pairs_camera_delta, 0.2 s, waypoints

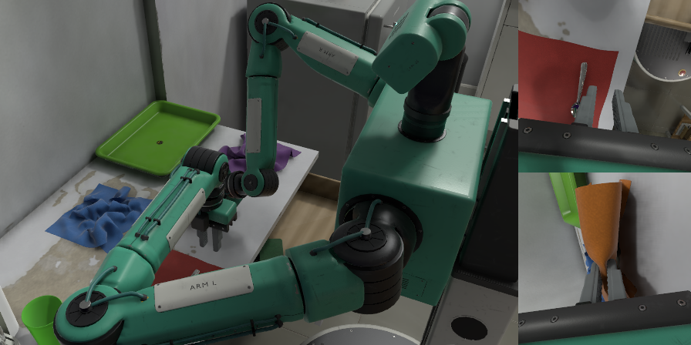R -167 46 1370, -82 11 57, 40 82 42, 8. L -106 153 1126, -1 79 62, 91 26 -31, 22. Base. Camera 1692, 1 -78 -62

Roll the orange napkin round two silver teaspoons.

R: position x=+11 y=+8 z=+1 rotation rx=-1.4 ry=+2.0 rz=-2.6 grip=-1 | L: position x=+0 y=+0 z=+0 | base forward=+0 left=+0 turn_left=+0.0
